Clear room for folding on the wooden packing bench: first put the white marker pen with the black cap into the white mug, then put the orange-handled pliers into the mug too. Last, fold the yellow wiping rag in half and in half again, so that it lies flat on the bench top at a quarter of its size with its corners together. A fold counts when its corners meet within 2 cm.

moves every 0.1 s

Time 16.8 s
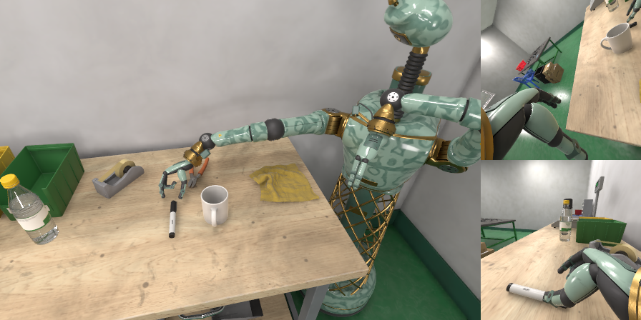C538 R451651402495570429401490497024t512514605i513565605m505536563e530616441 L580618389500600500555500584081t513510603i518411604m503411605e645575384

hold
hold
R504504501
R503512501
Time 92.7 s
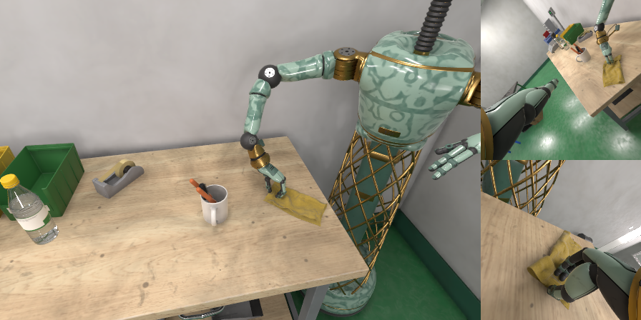C538 R532664418500600499584499445017t513525605i518554605m503555605e526582463 L620592362500600500596500529025t547413563i522379581m503372585e694565367

R502502500t500505500i500495500m500495500
R503502500t500505500
R502502500t500506500i500495500m500495500
R502502500t500506499i500495500m500495500
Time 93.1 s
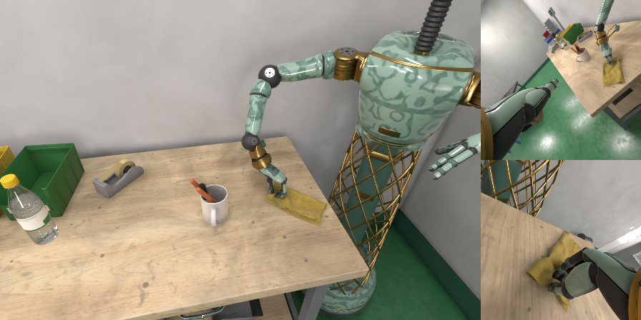C538 R533664418500600499584500445007t513529605i518549605m503549605e526582463 L620592362500600500596500529025t547413563i522379581m503372585e694565367

R503502500t500506499i500495500m500495500
R503502500t500506500i500495500m500495500
R502502500i500495500m500495500
Ri500495500m500495501
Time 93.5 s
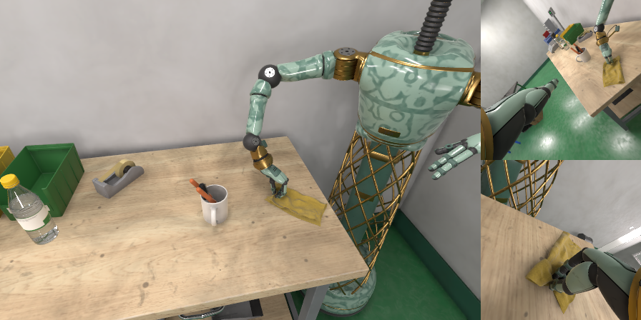C538 R534663417500600499584500445000t513532606i518544606m503544606e526581462 L619592362500600500596500529025t547413563i522379581m503372585e694565367

Rt500501499i500494499m500495500
Rt500503499i500496499
Rt500511497i499495498m501498498
Rt501516496i499494498m501498498
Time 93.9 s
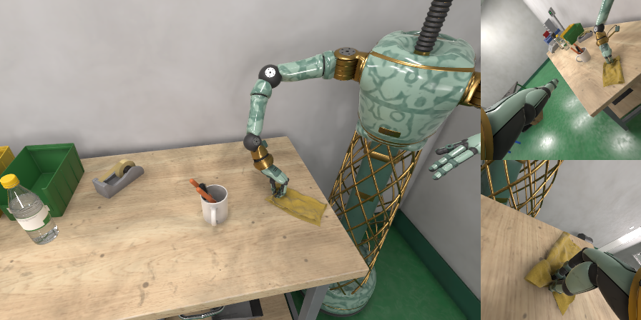C538 R534663417500600499584500445000t513531606i518543606m503542606e526581462 L620592362500600500596500529025t547413563i522379581m503372585e694565367

R500501502t501518495i499492497m501497498
R503493500502500502500
R507484497504500505500
R512477494505500509500t501517495e498477499
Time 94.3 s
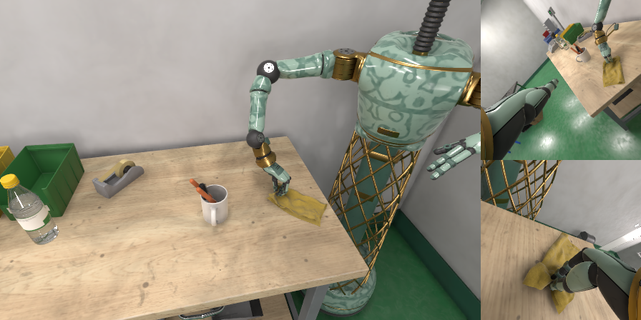C538 R535659416495600504584507446000t513532606i518543606m504543606e525578462 L619592362501600500596499529025t547413563i522379581m503372585e694565367

R517475492507500511500
R520478490508500512500
R520482489509500514500m500495497
R520487488510500514500
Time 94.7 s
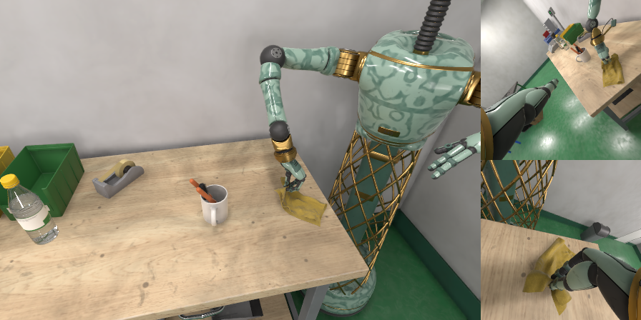C538 R543650411475595516580530449000t512533606i518543606m504543606e526564454 L619592362500600500596499529025t547413563i522379581m503372585e694565367

R521492488510501514500
R522496488509501514500
R522499489509500514500
R522502490508500513500
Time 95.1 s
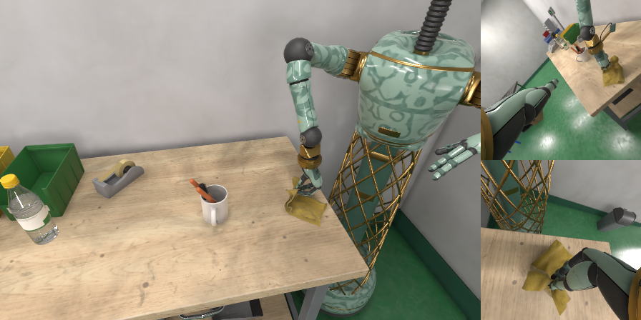C538 R551649406455585529571553455000t512533606i518543606m503543606e540553430 L619592361501600500596499529025t547413563i522379581m503372585e694565367

R519503491506501511500
R514503493505501508500
R509503496504500505500
R505502499
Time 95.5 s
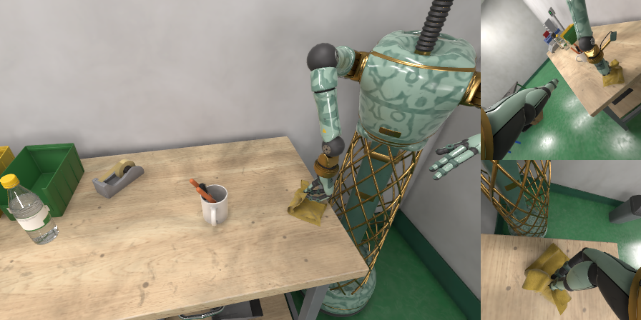C538 R556649403446577535564564458000t512533606i518543606m503543606e552553419 L620592361500600500596500529025t547413563i522379581m503372585e694565367

R502501502500500501500
hold
R500500502
R501501501
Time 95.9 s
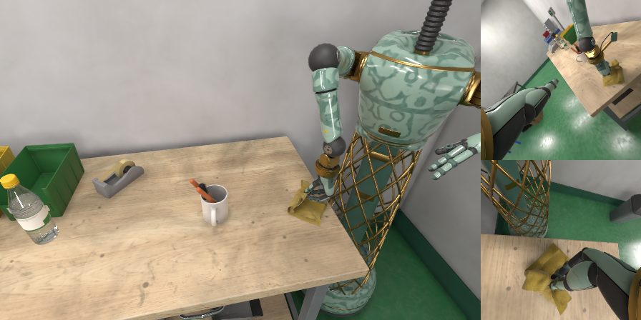C538 R556649403446576535564565458000t512533606i518543606m503543606e553553418 L620592362500600500596500529025t547413563i522379581m503372585e694565367

R506505498
R511510495
R513514493
R512517494
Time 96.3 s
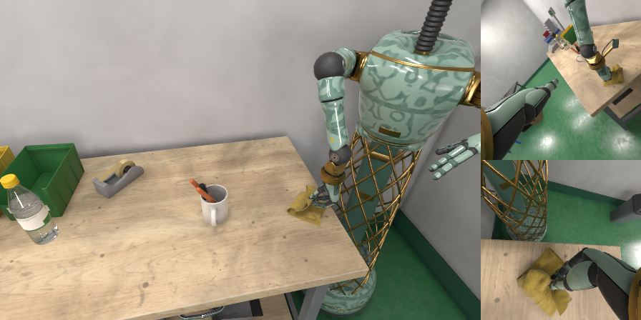C538 R561654400446576535564565458000t512533606i518543606m503543606e556557415 L620592361500600500596500529025t547413563i522379581m503372585e694565367

R509516496
R506513498
R503508500
hold
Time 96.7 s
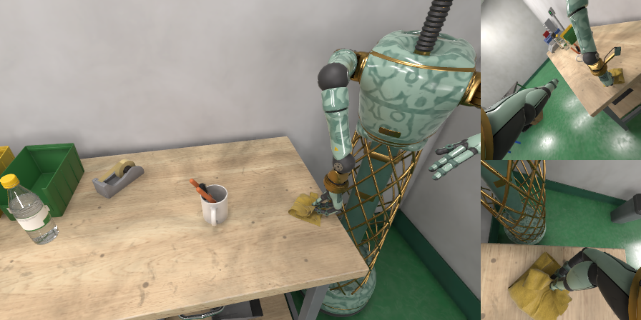C538 R563659399446576535564565458000t512533606i518543606m503543606e558562413 L620592361500600500596500529025t547413563i522379581m503372585e694565367

hold
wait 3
R499500502
R499500503
hold
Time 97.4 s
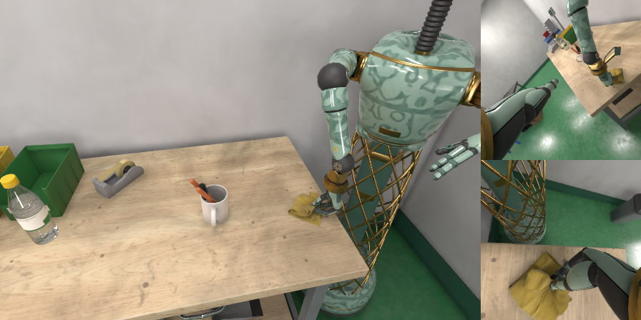C538 R562659399446576535564565458000t512533606i518543606m503543606e558562413 L620592361500600500596500529025t547413563i522379581m503372585e694565367

hold
hold
R502500501500498500500
R504500501500495500500
R505500501500494500500
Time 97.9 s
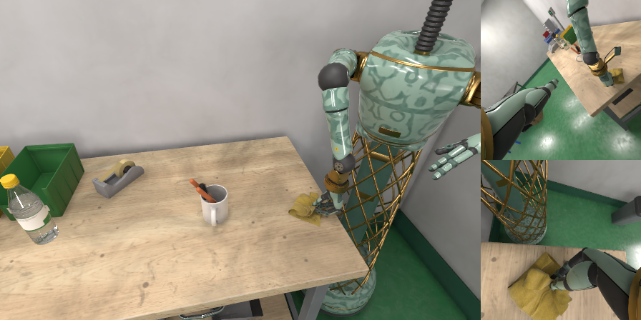C538 R563659399444576533565565461000t512533606i518543606m503543606e559562412 L620592362500600500596500529025t547413563i522379581m503372585e694565367

R505500500500494499500
R505500500500494499500
R503500501499496500500
R502500502499498500500
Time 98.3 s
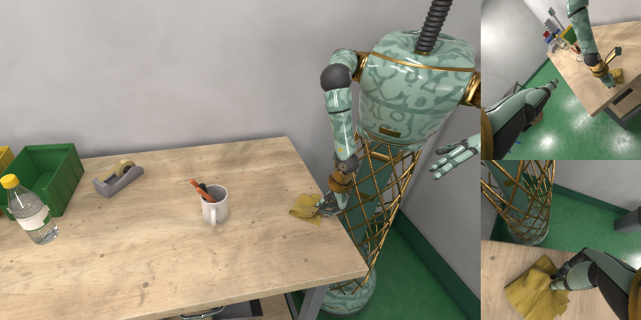C538 R565659398442577528569564466000t512533606i518543606m503543606e560562412 L620592362500600500596500529025t547413563i522379581m503372585e694565367

R501500502500499500500
hold
hold
R502500501500498500500e497504501
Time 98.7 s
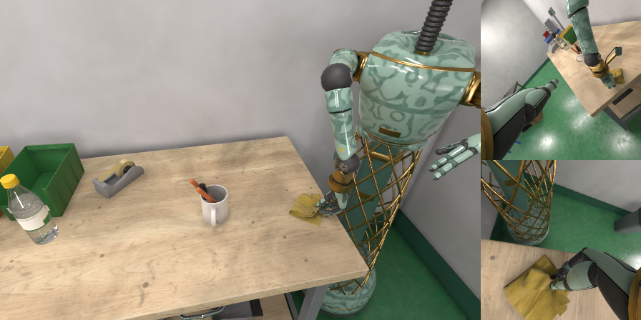C538 R565659398442577528569564466000t512533606i518543606m503543606e560562412 L620592362500600500596500529025t547413563i522379581m503372585e694565367

R505500500500496500500e499504500
R505500499500495500500e501504499
R505500499499496500500e501503499
Re501503499
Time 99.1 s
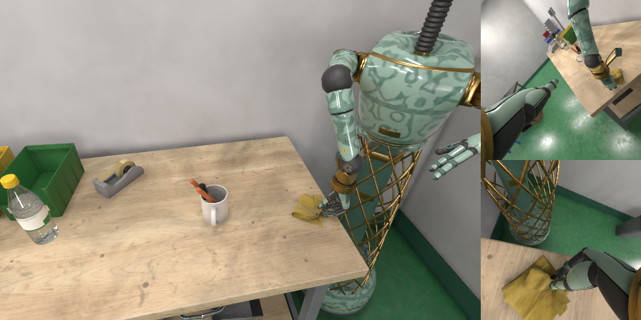C538 R567659396441577524571564471000t512533606i518543606m503543606e561563412 L620592362500600500596500529025t547413563i522379581m503372585e694565367

R501500502500499500500
hold
hold
hold
Rt501509497i499496498m500500499
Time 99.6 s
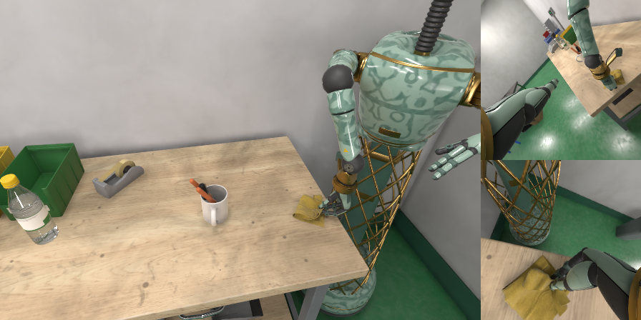C538 R567659396440577524571564471000t512533606i518543606m503543606e561563412 L620592362500600500596500529025t547413563i522379581m503372585e694565367

Rt501496499i500508500m500509500
Rt500487499i500516501m500514500
Rt501485498i499515499m500516500
Ri500512499m500510500
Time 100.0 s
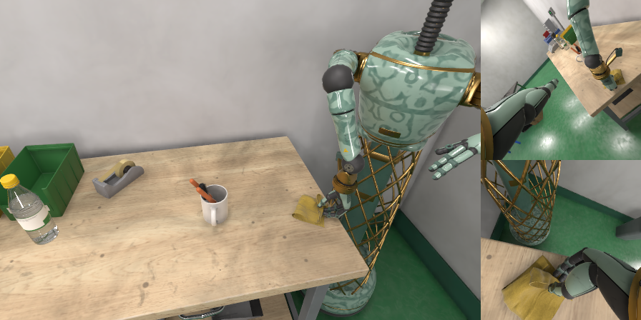C538 R567659396440577524571564471018t513525605i518555606m503555605e561563412 L620592362500600500596500529025t547413563i522379581m503372585e694565367

Rt500494499
Ri500502500
hold
hold
hold
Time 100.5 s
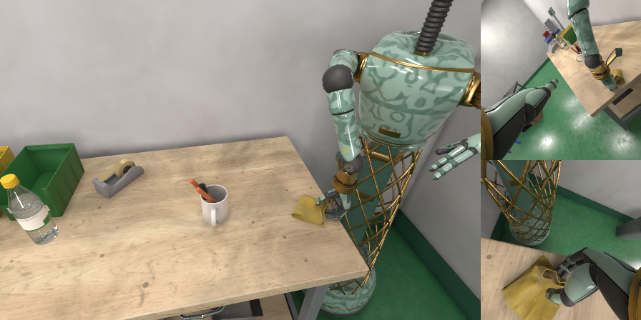C538 R567659396440577524571564471029t513518604i518560606m503560605e561563412 L620592362500600500596500529025t547413563i522379581m503372585e694565367

R507499499
R514498495
R517491494
R515484494499500499500
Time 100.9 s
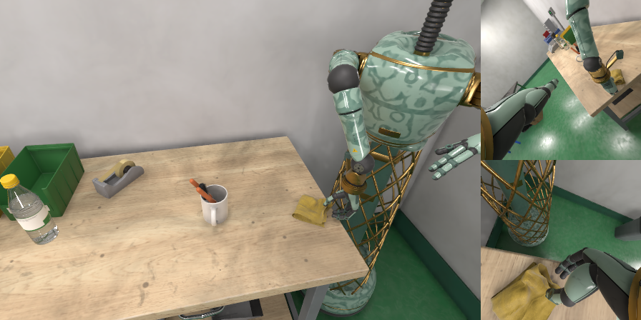C538 R573656394440577524571564471029t513518604i518560606m503560605e564562411 L620592361500600500596500529025t547413563i522379581m503372585e694565367

R506480493497501494500
R496480492495501489500
R488484491494501486500
R484490489493501484500
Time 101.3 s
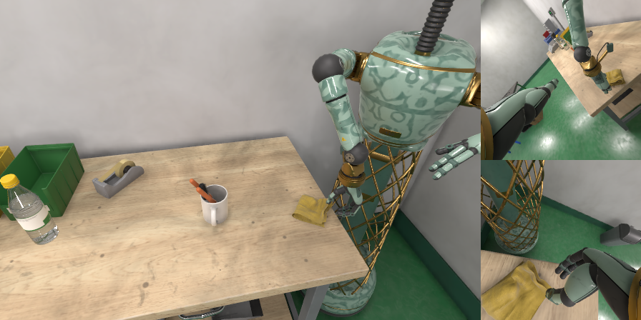C538 R572649389455587518580549466029t513518604i518560606m503560605e555558416 L620592362500600500596500529025t547413563i522379581m503372585e694565367

R483492489493501483500
R483492489493501483500
R484493489492501483500
R485493489492501483500
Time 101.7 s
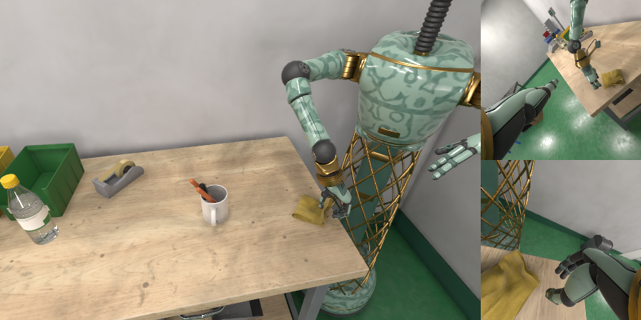C538 R565646383480598509589522461029t513518604i518560606m503560605e539566427 L619592362500600500596500529025t547413563i522379581m503372585e694565367

R486493491493500485500
R487495492494500487500
R490496494495501490500
R493497497497501493500
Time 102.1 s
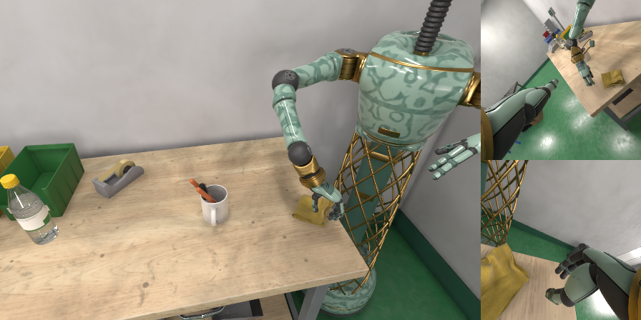C538 R561644379498600501591502459029t513518604i518560606m503560605e534574433 L619592362500600500596500529025t547413563i522379581m503372585e694565367

R497499499498500497500
hold
hold
R501499502500500500500
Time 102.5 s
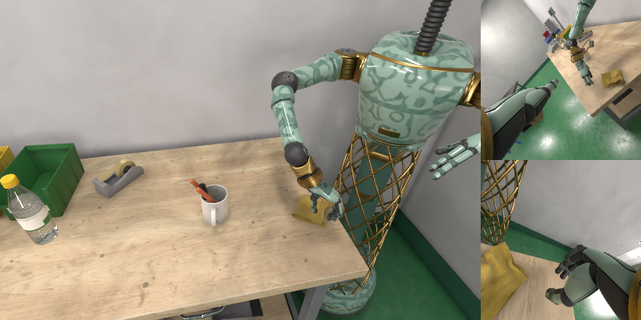C538 R560644378500600500591500459029t513518604i518560606m503560605e534576434 L620592362500600500596500529025t547413563i522379581m503372585e694565367

R500500504
R502503513
R504506524500501500500
R506508535500502500500
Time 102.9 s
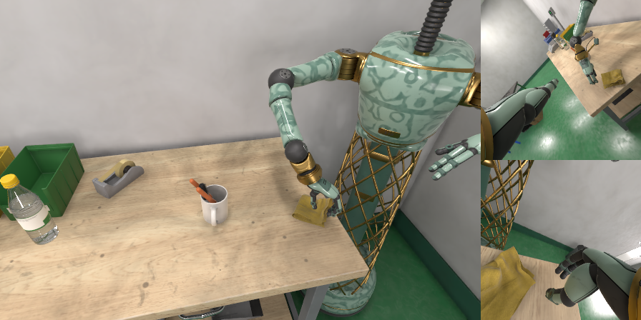C538 R561646385500600500591500458029t513518604i518560606m503560605e532575438 L620592361500600501596500529025t547413563i522379581m503372585e694565367

R507510542500502500500
R507512543500502500500
R507513540500502500500e492502525
R507516530501502500500
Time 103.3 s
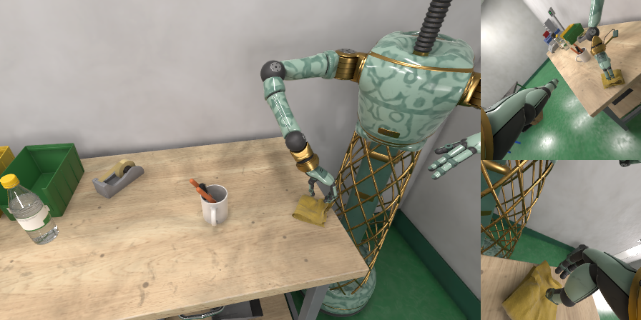C538 R564651402500600499589500455029t513518604i518560606m503560605e527574449 L619592362500600500596500529025t547413563i522379581m503372585e694565367

R505519519
R504520509
R503518503500500500500
R503516501
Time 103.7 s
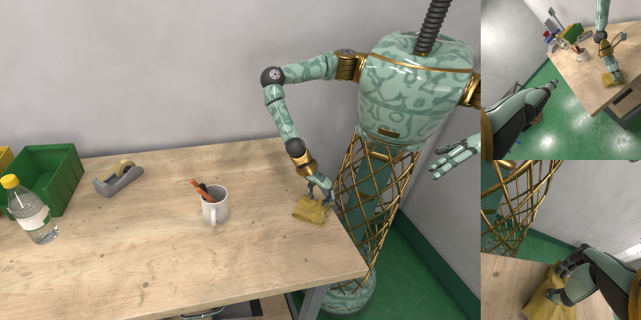C538 R566659406500600500589500454029t513518604i518560606m503560605e527578450 L619592362500600500596499529025t547413563i522379581m503372585e694565367

R502515501
R501509501
hold
hold
hold
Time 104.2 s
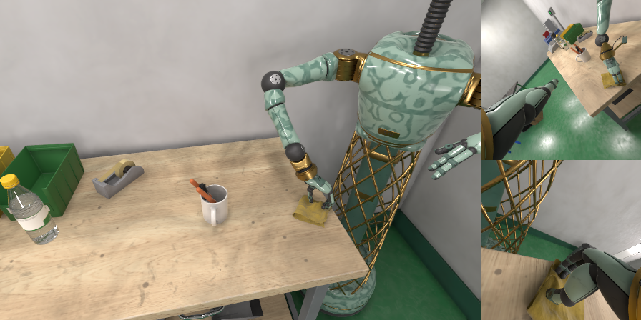C538 R566663406500600500589500454029t513518604i518560606m503560605e528581449 L619592362500600500596500529025t547413563i522379581m503372585e694565367

hold
R501500500
hold
hold
hold
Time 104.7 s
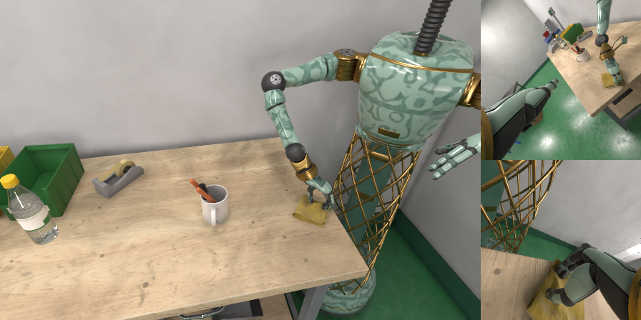C538 R566663405500600500589500454029t513518604i518560606m503560605e528581449 L619592362500600500596500529025t547413563i522379581m503372585e694565367

R501491501
R501483501
R501480503
R502480506
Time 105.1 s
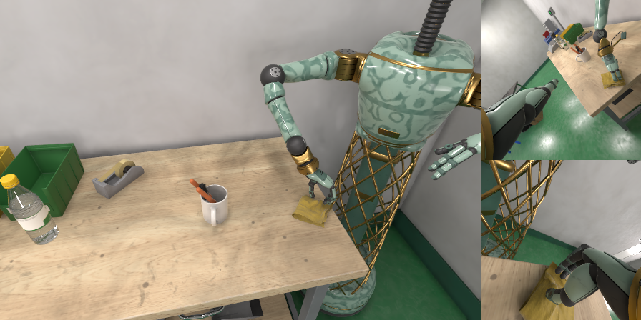C538 R566656406500600500589500454029t513518604i518560606m503560605e527576450 L619592362500600500596500529025t547413563i522379581m503372585e694565367

R503483514
R505488522
R506493523
R505497519
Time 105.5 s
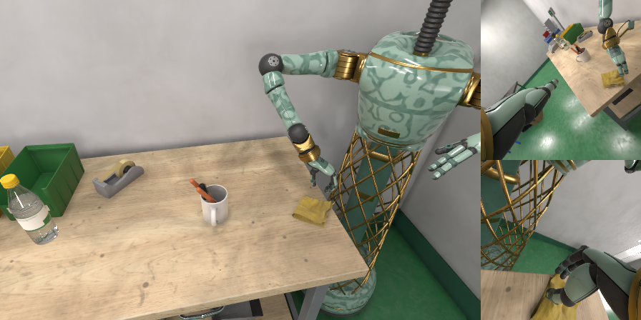C538 R568651414500600499589500454029t513518604i518560606m503560605e526570455 L619592362500600500596500529025t547413563i522379581m503372585e694565367

R503499511
hold
hold
hold
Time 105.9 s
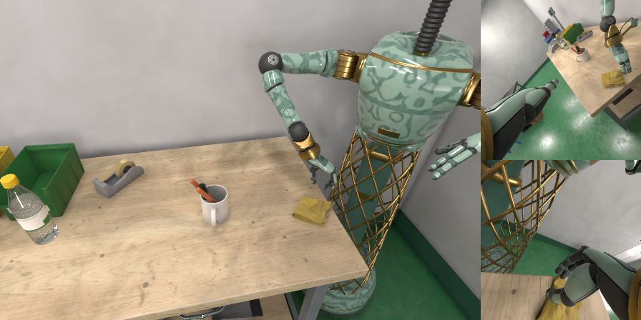C538 R568651415500600500589500454029t513518604i518560606m503560605e526570457 L619592362500600500596499529025t547413563i522379581m503372585e694565367

R500508502500496500500
R499515503500493500500
R498520502500493500500
R498521501500495500500
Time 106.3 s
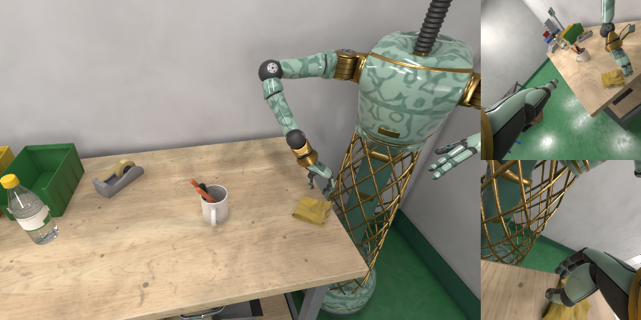C538 R567658416500600500593500462029t513518604i518560606m503560605e526575456 L619592362500600500596500529025t547413563i522379581m503372585e694565367

R498519500500497500500
R498516499
R497509496
R496503494
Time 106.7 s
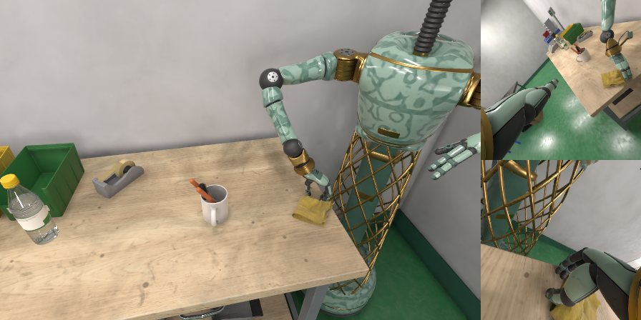C538 R566663414500600500593500464029t513518604i518560606m503560605e527581454 L619592362500600500596500529025t547413563i522379581m503372585e694565367

R495500493
R494499493
R494498494
R496494496
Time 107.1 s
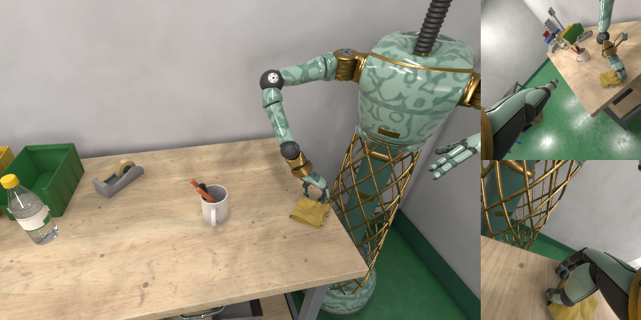C538 R563663411500600500593500464029t513518604i518560606m503560605e527582453 L619592362500600500596500529025t547413563i522379581m503372585e694565367

R499486500
R501478502
R501472498
R499472490e499487501
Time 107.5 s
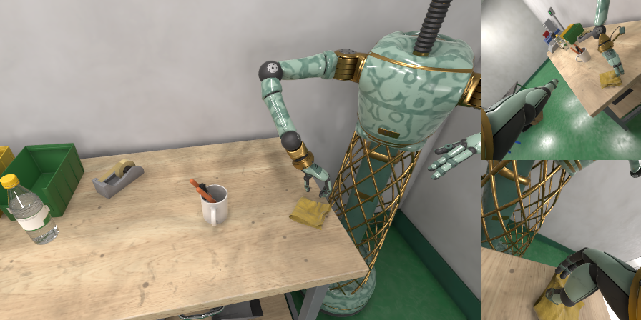C538 R563653410500600500593500464029t513518604i518560606m503560605e526575455 L619592362500600500596500529025t547413563i522379581m503372585e694565367

R496480474e503496485
R494489459e507502471
R493494452e511508465
R492495452
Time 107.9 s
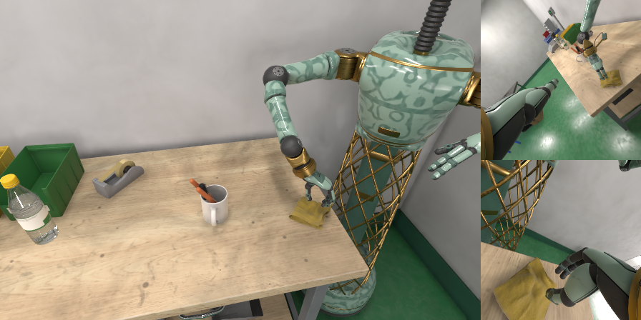C538 R560648392500600501593500464029t513518604i518560606m503560605e529575445 L619592361500600500596499529025t547413563i522379581m503372585e694565367

R493495456
R494495463
R496496473
R498498482
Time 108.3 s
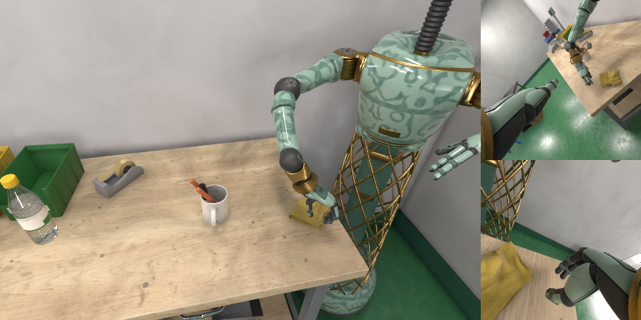C538 R557646376500600501593500464029t513518604i518560606m503560605e536579432 L620592361500600500596500529025t547413563i522379581m503372585e695565367

R499499492
R499499499
hold
R500500502
R500501503
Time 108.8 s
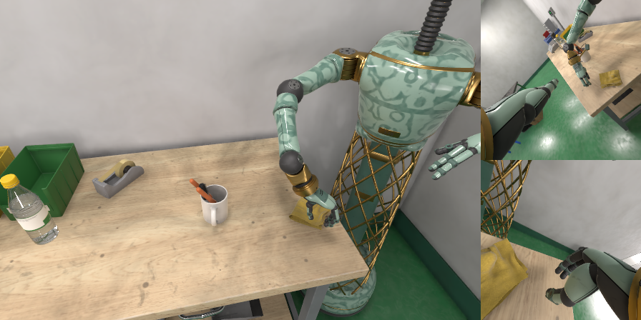C538 R557646375500600500593500464029t513518604i518560606m503560605e537579430 L620592362500600500596500529025t547413563i522379581m503372585e694565367

R502505508498500497500
R504509515497500493500
R505514522496500490500
R505517525495500488500
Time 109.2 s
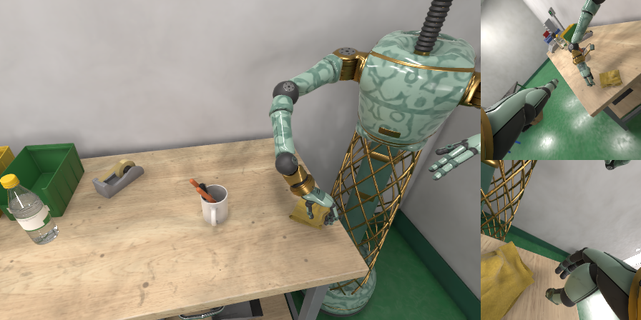C538 R559650380509600496593490464029t513518604i518560606m503560605e534583435 L620592361500600501596500529025t547413563i522379581m503372585e695565367

R505519522496500490500
R505520516497500493500
R506519508499500496500
R508517503
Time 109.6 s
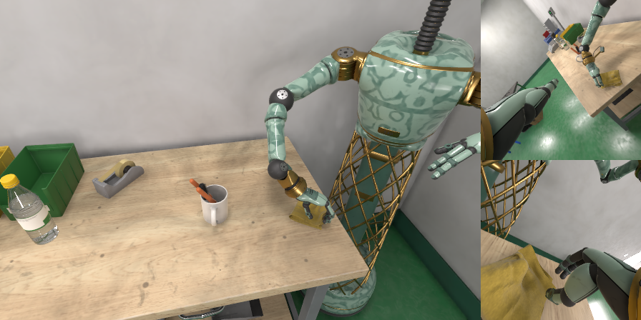C538 R561659386521597492591478465029t513518604i518560606m503560605e534591440 L619592362500600500596500529025t547413563i522379581m503372585e694565367

R514511499500500500500
R518502498
R514489499
R507477499500500501500
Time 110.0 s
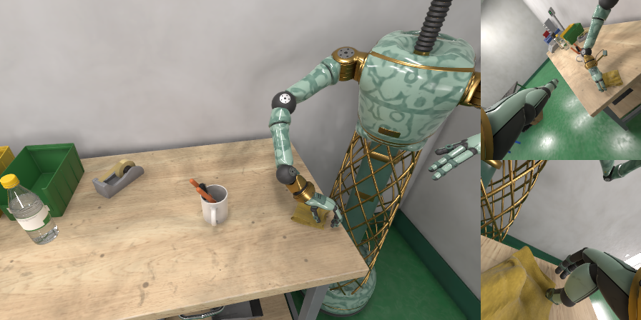C538 R567660385521598492591478464029t513518604i518560606m503560605e535591439 L620592361500600500596500529025t547413563i522379581m503372585e694565367

R498472491501500504500
R490472482503500508500
R485477476504500510500
R484484474504500511500
